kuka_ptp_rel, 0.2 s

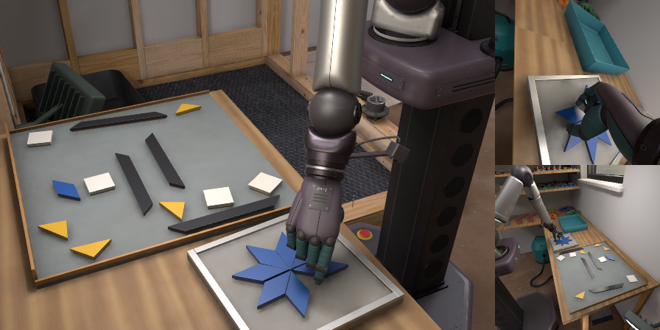R joints -28 49 12 109 -3 -12 -14, 432 334 35, -2 -2 -100, 64 77 -3, 27, tips 15 18 125, 15 75 125, 6 43 71, -10 40 63, -21 39 57. Torso joints 691. Base. Camera 794 858 650, -34 -75 -57, -91 41 0

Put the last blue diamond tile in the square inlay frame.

GRIP(27.3)
SET_middle({middle_x 0.0, middle_y 0.1, middle_z 1.3})
SET_little({little_x 0.1, little_y 0.7, little_z 2.0})
